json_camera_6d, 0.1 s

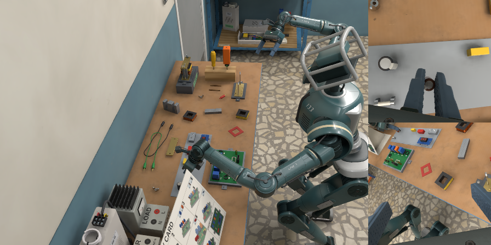R 429 -372 1913, -48 88 3, -43 -27 86, 110. L 14 224 1679, -28 56 78, 48 -62 62, 14. Base. Camera 1357, -11 -73 -67
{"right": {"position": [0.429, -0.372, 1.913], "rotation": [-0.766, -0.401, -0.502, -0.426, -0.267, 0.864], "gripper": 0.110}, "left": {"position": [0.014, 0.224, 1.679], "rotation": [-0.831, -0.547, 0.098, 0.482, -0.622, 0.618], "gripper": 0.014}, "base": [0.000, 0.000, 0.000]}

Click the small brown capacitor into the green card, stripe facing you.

{"right": {"position": [0.429, -0.372, 1.913], "rotation": [-0.766, -0.401, -0.502, -0.426, -0.268, 0.864], "gripper": 0.110}, "left": {"position": [0.036, 0.221, 1.671], "rotation": [-0.892, -0.453, 0.003, 0.336, -0.658, 0.674], "gripper": 0.000}, "base": [0.000, 0.000, -0.001]}
